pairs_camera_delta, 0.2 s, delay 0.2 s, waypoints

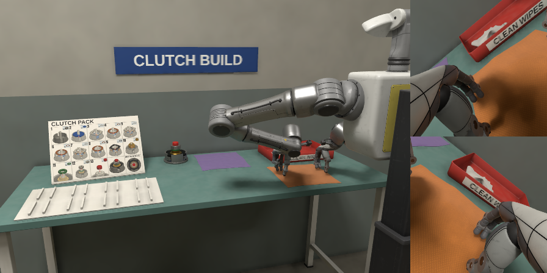R 572 153 1552, 1 97 25, -19 -24 95, 47, tips 13 19 134, 25 82 136, 7 83 136, -11 43 71. L 369 163 1515, 0 97 25, 19 25 -95, 47, tips 13 -19 134, 26 -82 135, 7 -83 135, -11 -43 71. Base. Camera 564, 0 -97 -25

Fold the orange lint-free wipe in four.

R: position x=+0 y=+5 z=+1 rotation rx=+0.0 ry=-1.0 rz=-0.2 grip=-1 thumb thumb_x=+0 thumb_y=+0 thumb_z=+0 index index_x=+0 index_y=+0 index_z=+0 middle middle_x=+0 middle_y=+0 middle_z=+0 ring ring_x=+0 ring_y=+0 ring_z=+0 | L: position x=+0 y=+5 z=+1 grip=-1 thumb thumb_x=+0 thumb_y=-1 thumb_z=+0 index index_x=-1 index_y=-1 index_z=+0 middle middle_x=+0 middle_y=+0 middle_z=+0 ring ring_x=+0 ring_y=+0 ring_z=+0 | base forward=+0 left=-1 turn_left=+0.0
